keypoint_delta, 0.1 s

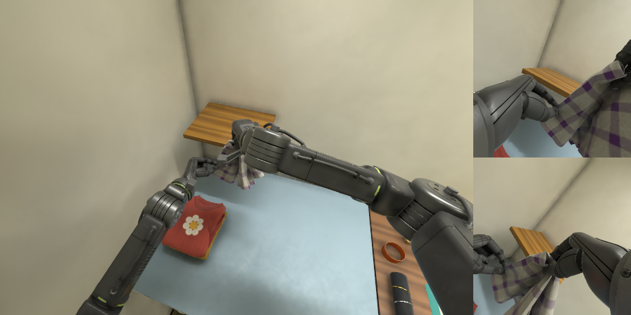R 1 382 422, -12 92 38, -19 -40 90, 0, tips 13 30 106, 18 44 106, 3 41 106, -11 39 103, -23 39 92. L -64 473 424, 80 37 48, 45 17 -88, 0, tips 10 -34 104, 14 -45 105, 5 -37 54, -8 -36 48, -19 -35 43. Base. Camera 810, 0 72 70, 100 0 0

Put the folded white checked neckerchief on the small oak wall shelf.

R500500500t500513496i499492497m501495498r500500500l500500500 L502500500t503496498i501502498m500500501r500500501l501501501 B500500500
